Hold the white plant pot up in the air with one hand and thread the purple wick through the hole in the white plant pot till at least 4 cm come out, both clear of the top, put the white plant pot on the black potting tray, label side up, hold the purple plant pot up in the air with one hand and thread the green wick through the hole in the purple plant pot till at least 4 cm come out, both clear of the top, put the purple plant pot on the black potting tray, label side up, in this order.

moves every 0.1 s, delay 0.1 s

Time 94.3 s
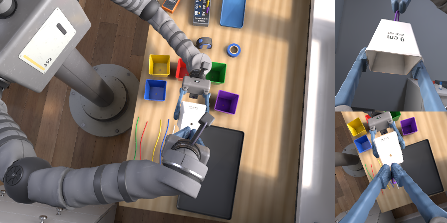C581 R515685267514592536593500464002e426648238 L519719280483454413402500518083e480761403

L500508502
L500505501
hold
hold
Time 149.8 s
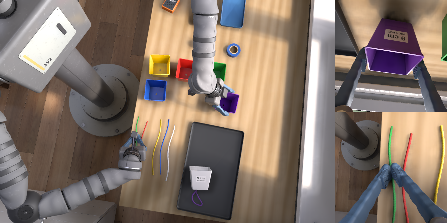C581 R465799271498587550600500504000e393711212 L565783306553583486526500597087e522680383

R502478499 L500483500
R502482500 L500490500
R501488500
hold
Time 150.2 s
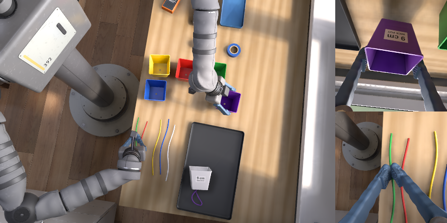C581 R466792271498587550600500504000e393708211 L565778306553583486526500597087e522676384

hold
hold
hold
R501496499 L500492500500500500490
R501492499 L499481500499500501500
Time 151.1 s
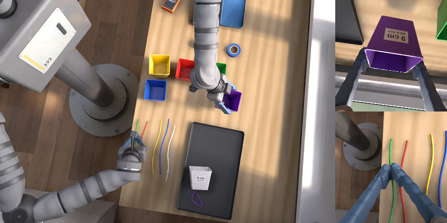C581 R466787270498587550600500504000e392706210 L565769306550585484525504597085e521671388

R509444494500501500500 L488451495487495522500
R512438494500502500500 L486462494486495523500
R515437495499503501500 L484473492486495523500
R517439496499503501500 L483482491485495523500
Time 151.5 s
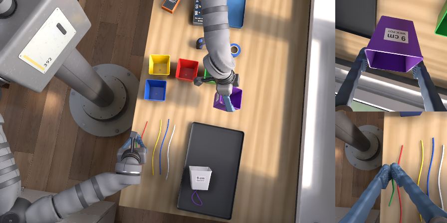C581 R468772269499587550600499503000e392698208 L561754305532591475517521596085e521666398

R519443497499504501500 L482488491485495523500
R521445497499505501500 L482490491485495523500
R523447498499505501500 L482491491485495523500
R526447499498506500500 L482491490485495523500
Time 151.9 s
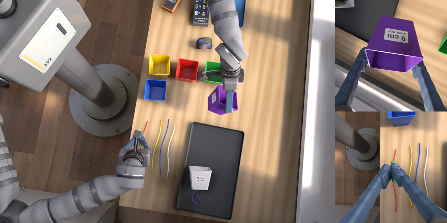C581 R474754267500587548600500499000e395689208 L556749302512592462504538593085e521671404

R528448499498506500500 L482491491485495523500
R529449500498507500500 L482490490485495523500
R529450500498507500500 L483490491485495523500
R530450500498507500500 L483490490485495523500
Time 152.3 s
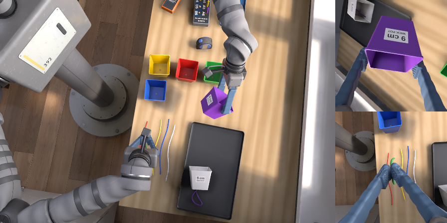C581 R482738267503588547600500492000e400681210 L550746299493585448489551585085e521677408

R530450500498507500500 L483490491485494523500
R530450500498507501500 L483490491486494523500
R530450500498507501500 L483489491486494523500
R530450500498507500500 L483489491485495523500
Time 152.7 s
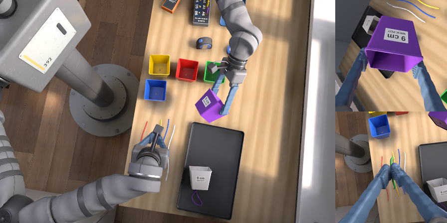C581 R491722267506589544599501485000e407673215 L545743297477573435470558576085e521685412

R530450499498508500500 L483489491485495523500
R529450500497508500500 L483489491485495523500
R529449500497508500500 L483489491485495523500
R529450500497507500500 L484489491485494523500
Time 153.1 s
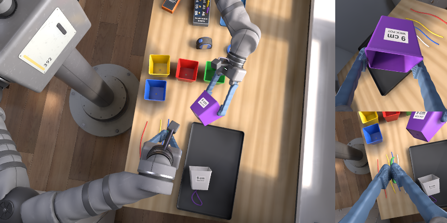C581 R500707267509590542597501477000e414663221 L540740294465555424452559565085e520693414

R530450499498507500500 L484489492485494523500e494526508
R529453499498507500500 L484489492485494523500
R526458500498506500500 L485489492485495522500
R521464500498505500500 L485489491485495522500
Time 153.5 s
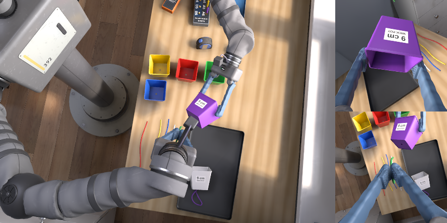C581 R509692267512591539595501470000e421654230 L535736291459533415435554553085e518701417

R516473500498504499500 L485489491485495523500
R511481499 L485489492486494523500
L485489492486494523500
R503495500 L485489492486494523500
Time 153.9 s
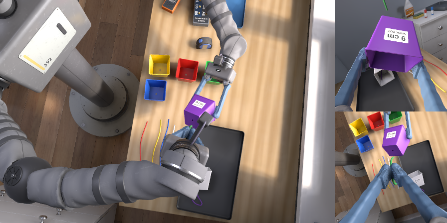C581 R515682267514592537594500465000e426648238 L530733288459510409420544541085e516710418

L485489492485494523500
L486489492485494523500
L486489493485494523500
L486489493485495523500e481537498
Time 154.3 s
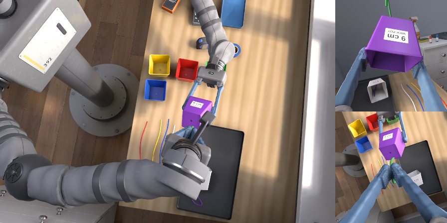C581 R516681267514592536594500465000e427647239 L525730286465487407409529530085e511721419

L486489493485495522500e480537496
L487490493486495522500
L489492494489495518500
L492494496491496514500
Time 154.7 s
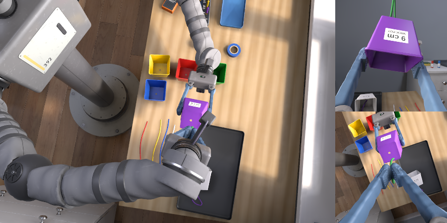C581 R516681267514592536594500465000e427647239 L521726283475466409403511522085e506732418

hold
hold
hold
hold
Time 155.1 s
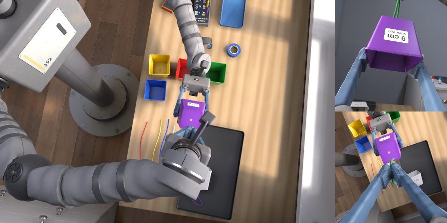C581 R516681267514592536594500465000e427647239 L519725283483457412402500519085e501738417

hold
hold
hold
hold
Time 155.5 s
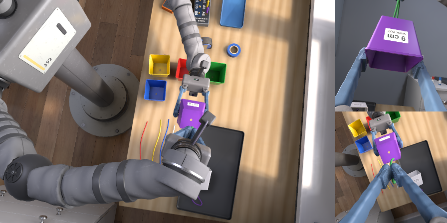C581 R516681267514592536594500465000e427647239 L519725283483456412402500519085e501739417

hold
hold
hold
hold
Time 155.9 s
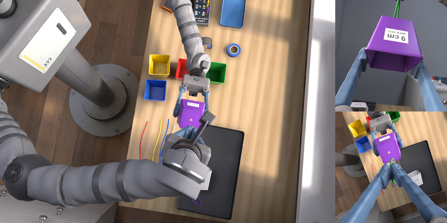C581 R516681267514592536594500465000e427647239 L519725282483456412402500519085e501739417

hold
hold
hold
hold
